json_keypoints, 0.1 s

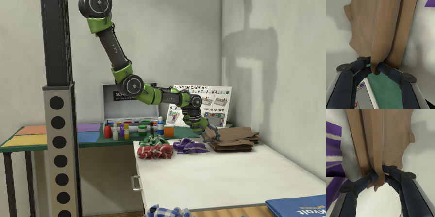R 651 -67 859, 75 0 -66, 66 0 75, 1, tips 0 -12 143, 12 7 146, -12 6 147. L 653 146 857, 76 0 -65, -65 0 -76, 1, tips 0 0 139, 12 -20 146, -12 -16 147. Base. Camera 161 -1779 1326, 13 98 -17, 99 -13 -2
{"right": {"points": [561.0, -67.9, 937.9, 644.2, -67.4, 850.9, 658.2, -67.5, 866.8], "thumb": [0.0, -11.5, 142.9], "index": [11.5, 7.3, 145.7], "middle": [-11.5, 6.3, 147.1]}, "left": {"points": [562.2, 145.3, 935.7, 646.1, 145.6, 849.2, 660.0, 145.7, 865.4], "thumb": [0.0, 0.3, 139.4], "index": [11.5, -19.9, 145.6], "middle": [-11.5, -16.3, 146.5]}, "base": [0.0, 0.0, 0.000]}

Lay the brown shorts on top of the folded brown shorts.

{"right": {"points": [552.5, -68.2, 929.9, 635.4, -67.7, 842.5, 648.7, -67.8, 857.5], "thumb": [0.0, 15.5, 127.1], "index": [11.5, -15.9, 132.6], "middle": [-11.5, -21.2, 131.8]}, "left": {"points": [553.2, 145.0, 927.0, 636.3, 145.8, 839.9, 649.6, 146.1, 854.9], "thumb": [0.0, -18.3, 128.0], "index": [11.5, 0.3, 137.2], "middle": [-11.5, 9.8, 134.4]}, "base": [0.0, -0.2, 0.000]}
